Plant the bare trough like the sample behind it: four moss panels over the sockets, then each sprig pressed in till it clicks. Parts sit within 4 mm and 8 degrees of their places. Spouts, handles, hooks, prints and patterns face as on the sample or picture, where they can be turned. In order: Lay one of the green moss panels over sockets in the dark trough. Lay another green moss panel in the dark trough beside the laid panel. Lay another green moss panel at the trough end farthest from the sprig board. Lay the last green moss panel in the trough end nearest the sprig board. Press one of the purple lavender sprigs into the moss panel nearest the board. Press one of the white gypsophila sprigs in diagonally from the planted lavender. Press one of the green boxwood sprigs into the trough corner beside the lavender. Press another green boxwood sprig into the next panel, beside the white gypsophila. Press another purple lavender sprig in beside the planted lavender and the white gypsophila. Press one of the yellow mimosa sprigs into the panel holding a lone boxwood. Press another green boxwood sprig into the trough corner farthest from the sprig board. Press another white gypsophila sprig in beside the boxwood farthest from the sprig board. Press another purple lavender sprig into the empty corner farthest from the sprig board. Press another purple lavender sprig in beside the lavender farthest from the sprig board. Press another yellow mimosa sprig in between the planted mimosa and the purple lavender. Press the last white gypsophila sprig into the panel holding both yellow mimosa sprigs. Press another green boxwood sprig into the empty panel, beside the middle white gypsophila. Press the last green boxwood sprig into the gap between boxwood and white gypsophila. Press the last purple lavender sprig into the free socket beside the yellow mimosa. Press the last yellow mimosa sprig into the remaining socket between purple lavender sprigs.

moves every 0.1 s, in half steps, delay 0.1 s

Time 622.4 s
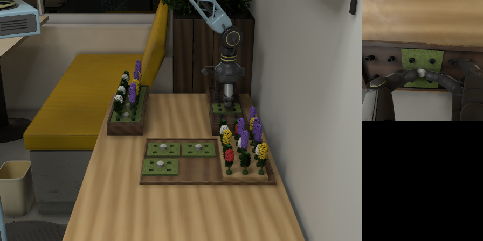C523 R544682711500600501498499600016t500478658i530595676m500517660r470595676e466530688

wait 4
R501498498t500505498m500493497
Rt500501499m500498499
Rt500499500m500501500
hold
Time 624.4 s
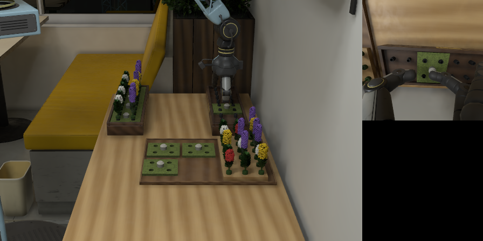C523 R539672697500600501497499600028t500473658i530625657m500524661r470624657e465514678

R458504391
R458504391
R457506390
R458506391499502502500
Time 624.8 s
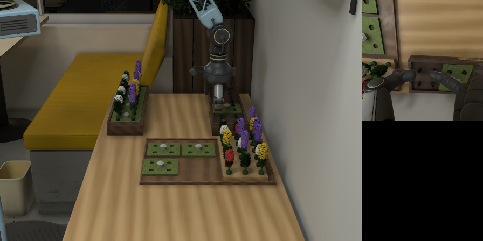C523 R531673675500600501497499600028t500473658i530625657m500524661r470624657e465508664

R458508391
R460508392
R458514391e497492436
R461522395e499502437
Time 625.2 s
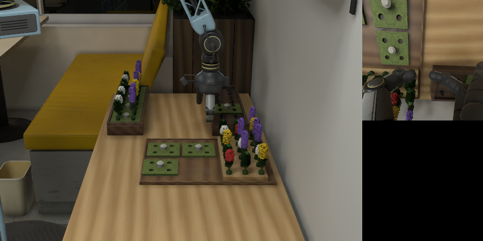C523 R524674656500600501498499600028t500473658i530625657m500524661r470624657e465505653

R465536408e502518439
R470548423e506530446
R481548452e508534466
R492536477e507526483
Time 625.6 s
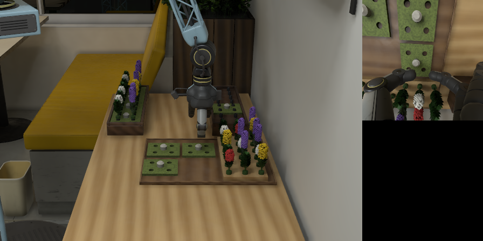C523 R517681637499600501498499600028t500473658i530625657m500524661r470624657e465508641

R498520496498500499500e505516499
hold
hold
R500500500
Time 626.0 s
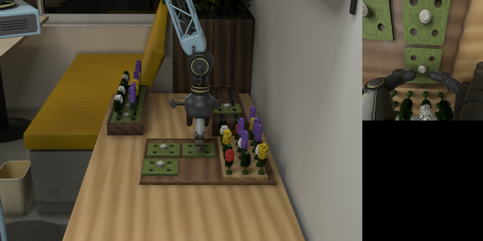C523 R516686634500600500498500600028t500473658i530625657m500524661r470624657e466512639

hold
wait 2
R500508500
R500516500500502500500t500502499m500498499
R499522502t500505499m500494499
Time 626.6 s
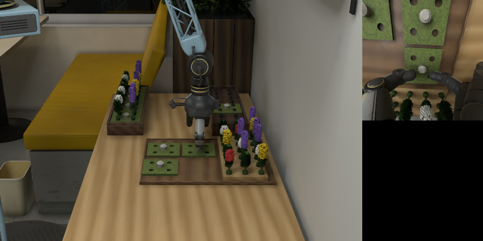C523 R516688634500600500499500600027t500473658i530625657m500524660r470624657e466513639

R499518502
R500514500t500504500m500495500
R498508499t500503500m500495500
Rt500503500m500495500
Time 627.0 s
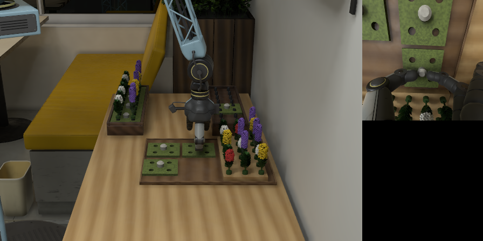C523 R516691634500600500499500600017t500478658i530625657m500518660r470624657e467516639

Rt500499500m500500501
Rt500501499i500499501m500497499r500499501
Rt500502498i500496503m500496497r500494505
R500498500i500494505r500493506
R500494500t500504498i500494505m500495498r500492506
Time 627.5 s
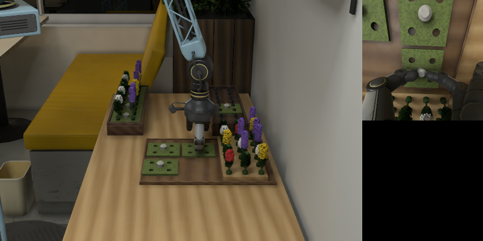C523 R515691634500600500499500600016t500478658i530622659m500517660r470622659e467516639

R500484500i500492506m500494498r500492506
R500468500t500505498i500492506m500493498r500492506
R500440500i500492506m500492497r500492505
R502418504t500506497i500492505m500491496r500492505
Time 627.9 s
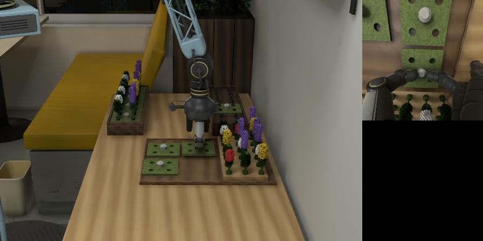C523 R515686634500600500499500600016t500478658i530614666m500517660r470612667e466510639

R506410517t500507497i500492505m500490495r500492505
R510416535i500492505r500492505
R518436565i500492505r500492505
R526456588i500493504r500492504
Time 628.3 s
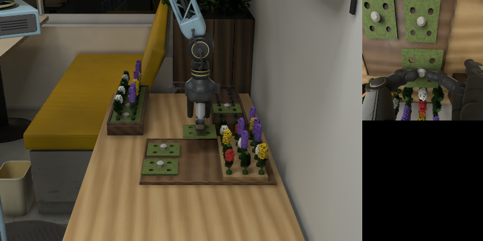C523 R517669639500600500499500600016t500478658i530605672m500517661r470603672e461497643

R529480606
R532494610
R530502609i500498501r500497501
R533504608500498500500e506522579
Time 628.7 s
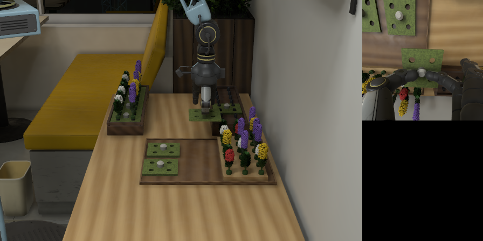C523 R523666660500600500499500600016t500478658i530599675m500517661r470596676e462498658

R531508607
R532508610
R530508609
R530506609
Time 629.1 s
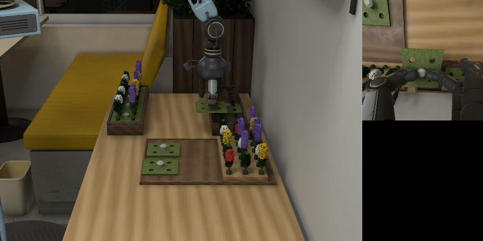C523 R529667681499600500499500600016t500478659i530598675m500517661r470594676e462504673

R530506609
R530506609
R533506608
R533508608
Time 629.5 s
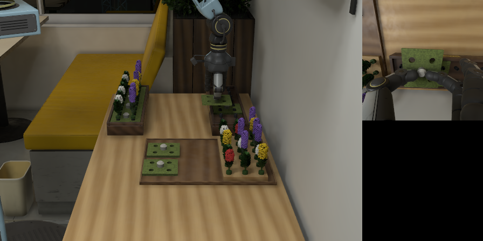C523 R535668703499600500499500600016t500478659i530598675m500517661r470594676e462512686

R532510610
R531514607
R527522598
R525530586
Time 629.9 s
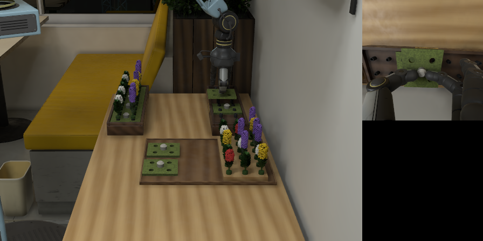C523 R541671725499600500499500600016t500478659i530598675m500517661r470594676e462524698

R517532558
R509528533
R503516511
hold
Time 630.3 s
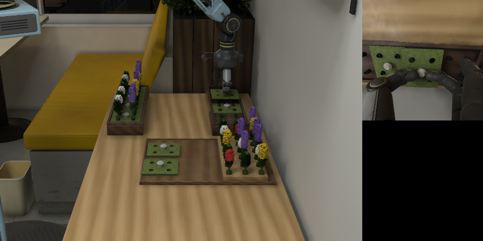C523 R544677736499600500498500600016t500478659i530598675m500517661r470594676e462534702

hold
hold
hold
hold
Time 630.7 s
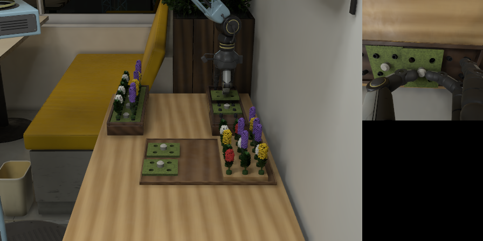C523 R544677736500600500498500600016t500478659i530598675m500517661r470594676e462533702

hold
R498502499
R498504499503500499500
R498508499504500500500
R499508497
R501510498
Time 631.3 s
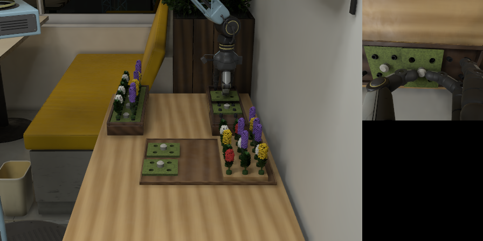C523 R544678736500600502498498600016t500478659i530598675m500517661r470594676e462534701

R501510498
R500510500
R498510499
R500510500
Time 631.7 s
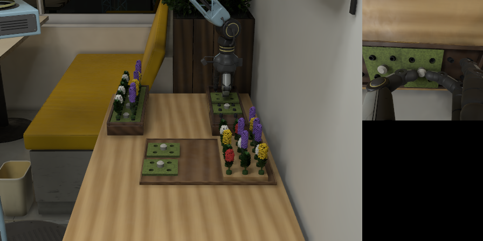C523 R544680736500600502498498600016t500478659i530598675m500517661r470594676e463535701

R500510500
R501510498
R501508498
R500506500
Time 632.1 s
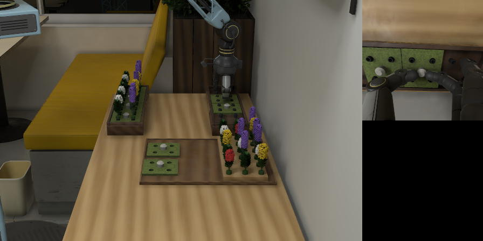C523 R544682736499600502498498600016t500478658i530598675m500517661r470594676e463537701

R500500500
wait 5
R500498500t500505497i500499500m500491495
Rt500502499m500496498
Rt500499500i500501500m500501500
Ri500501500
Rt500499500
Rt500498500i500504498m500503500r500506497
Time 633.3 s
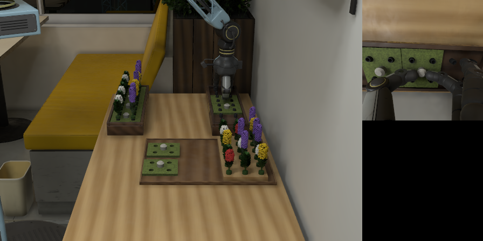C523 R544682736500600502498498600017t500478658i530598675m500517661r470594676e463537701

Rt500495500i500514492m500506500r500516492
R500496500i500519488m500507500r500517491
R500486500t500497500i500517488r500516490
R498472496i500511491r500515489
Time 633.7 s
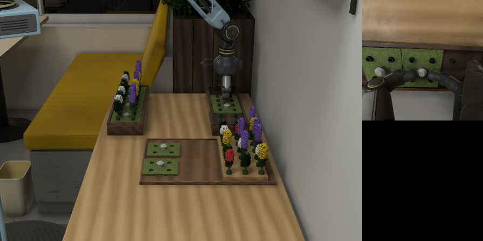C523 R544681736500600502498498600027t500473658i530615665m500524661r470611668e463536701

R491456483500506500500i500509492m500501499r500513490
R483446465500512500500i500509492
R471448438500520500500i500509492r500505496
R460464413499528502500i500508493
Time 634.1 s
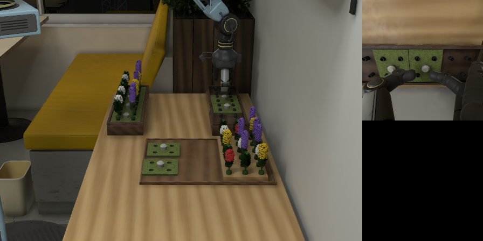C523 R542673731500600502504498600028t500473658i530620662m500525660r470623659e462528699

R454482400499534502500i500505496r500501499
R453490397499536502500i500504496
R452496394499534502500i500501499
R454498395499534502500
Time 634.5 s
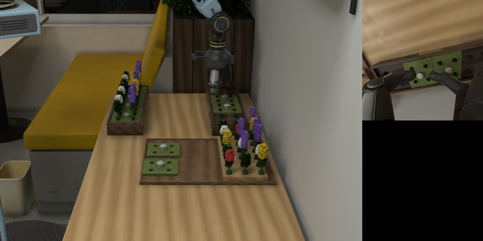C523 R532669709501600502529498596028t500473658i530625657m500525660r470624657e460510689

R454500395499536502500
R453500397497536501500
R451500396497534501500
R451500396499534502500
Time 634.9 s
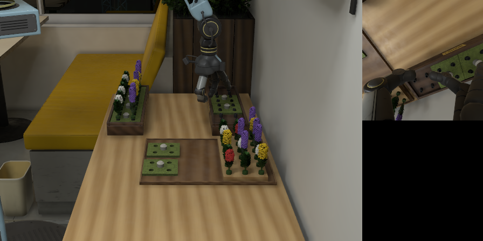C523 R522669688501600501552498585028t500473658i530625657m500525660r470624657e460502680

R454500395499536502500e499474453
R454502395499536502500e499478453
R453500397499534502500e499480449
R452500394499534502500
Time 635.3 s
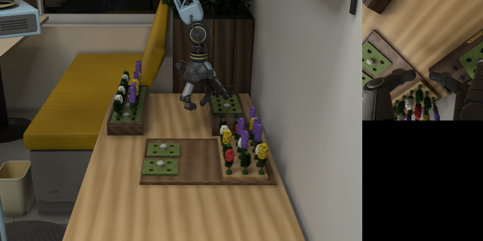C523 R513669667501600501571499570028t500473658i530625657m500525660r470624657e460497670

R455500394500534500500
R454500395500536500500
R453500397499536502500
R453500397499534502500
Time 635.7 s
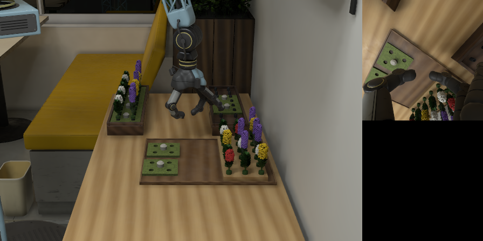C523 R505669648501600501585499553028t500473658i530625657m500525660r470624657e459494659

R453500397499534502500
R454500395500534500500
R454504395500536500500
R454508398499536502500
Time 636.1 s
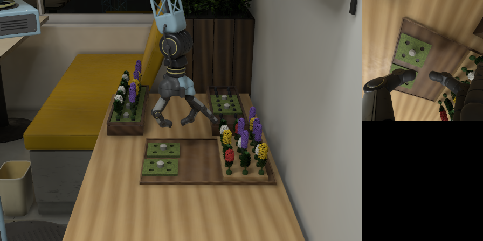C523 R495670625501600501596499528028t500473658i530625657m500525660r470624657e458492640

R455522401499534502500
R457536409499532502500
R465558425500524500500
R478568446500518500500
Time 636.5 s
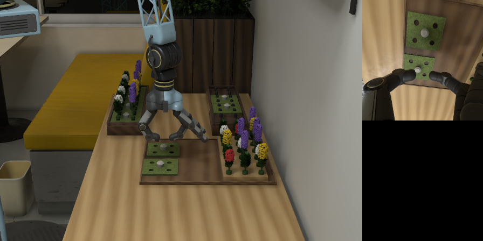C523 R487675608500600500600500508028t500473658i530625657m500525660r470624657e457494629

R488562472
R495542488
R498520499498500499500
hold
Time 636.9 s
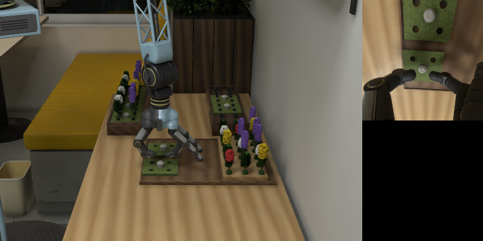C523 R485686602500600500600500503028t500473658i530625657m500525660r470624657e459504620

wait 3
R500500500
hold
hold
R501508498500502500500
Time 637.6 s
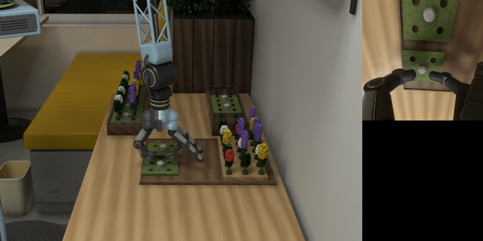C523 R485686602500600500600500503028t500473658i530625657m500525660r470624657e460505620

R503516499t500502499m500499500
R503522499t500505499m500495500
R502518501
R500514500t500504500m500495500
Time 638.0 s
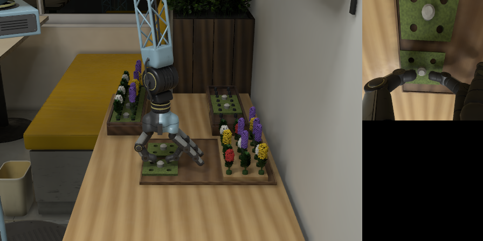C523 R485690602500600500600500502022t500476658i530625657m500521660r470624657e461508619

Rt500503500m500495500
R500504500t500503500m500495500
Rt500503500m500495500
Rt500499499m500499499
Rt500501498i500497503m500496497r500497503
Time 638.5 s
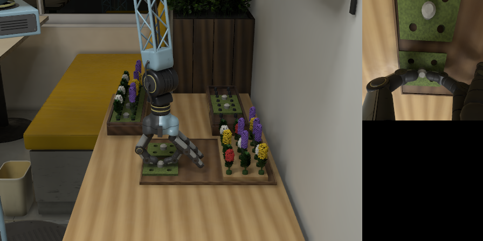C523 R485691602500600500600500502016t500478658i530625657m500518660r470624657e461509619

R500498500t500502498i500494505r500493506
R500494500t500503499i500493506m500495499
R500482500t500504499i500494505m500495499r500494505
R501466503i500492506m500494498r500493505
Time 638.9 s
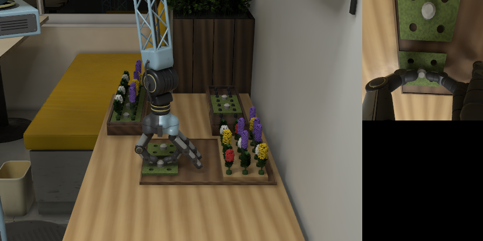C523 R485690602500600500600500502016t500478658i530619662m500517660r470618663e461508619

R503436511t500505498i500492506m500493497r500492506e487444532
R506414522t500506497i500492506m500492496r500492506e481426549
R514406545i500492505m500491496r500492505
R522414566
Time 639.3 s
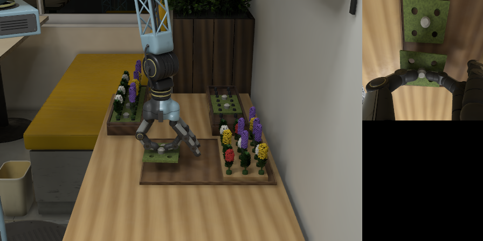C523 R487675606501600500600499502016t500478658i530610669m500517660r470609669e457495627

R533438588i500495503r500495503
R538464602i500494503r500494503
R541488611i500493504r500493504
R542498612
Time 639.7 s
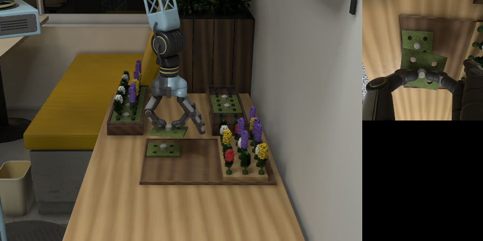C523 R494666626500600500600500502016t500478658i530602673m500517660r470602673e456488646

R542506612i500495502m500491495r500495502
R541508613
R542508612
R541508611i500497501r500497501
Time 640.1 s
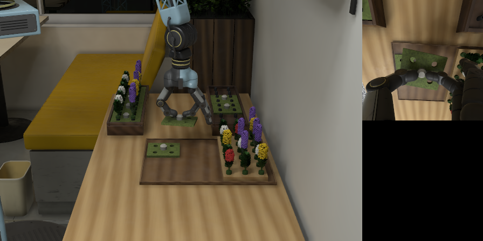C523 R501667646500600500600500502016t500478658i530597675m500517660r470597675e458491661

R542506612e496526599
R541506613e493528597
R541508613
R542508612
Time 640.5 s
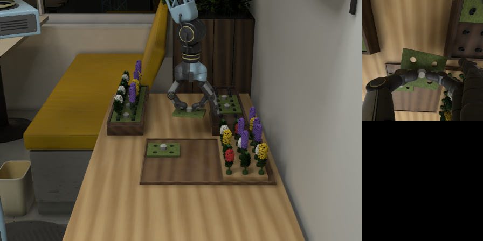C523 R509668668500600500600500502016t500478658i530595676m500517660r470595676e457496681

R542508609
R541508613
R541506613
R542506612
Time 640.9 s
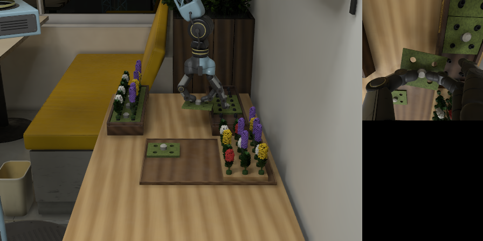C523 R518670691500600500600500502016t500478658i530595676m500517660r470594676e455503697

R542506612
R542508612
R542508612
R542508612e485558558
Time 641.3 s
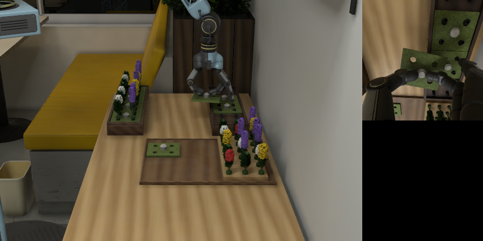C523 R527672716500600500600500502016t500478658i530595676m500517660r470594676e451515713

R543506610
R542508612501498498500
R542508612
R542510609
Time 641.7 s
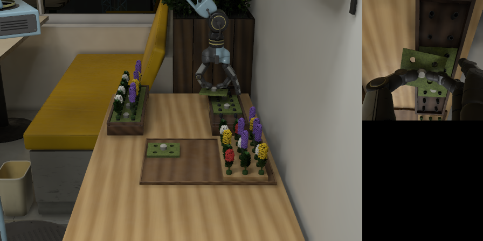C523 R534673736500600500600500503016t500478658i530595676m500517660r470594676e450524721

R541512606
R538514595
R528516571501500498500
R516514544
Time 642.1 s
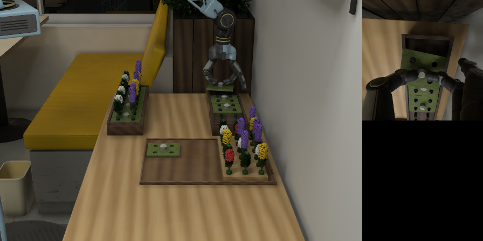C523 R541675757499600500600501503016t500478658i530595676m500517660r470594676e449541726

R507510520
hold
hold
hold
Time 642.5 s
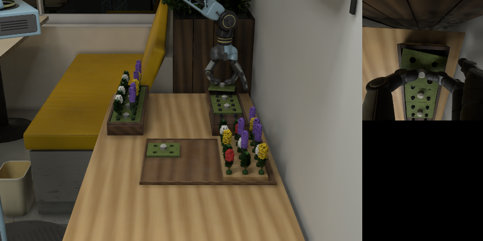C523 R543677761500600500600500503016t500478658i530595676m500517660r470594676e449549726

hold
hold
hold
R500498500503496499500
R500498500504492500500
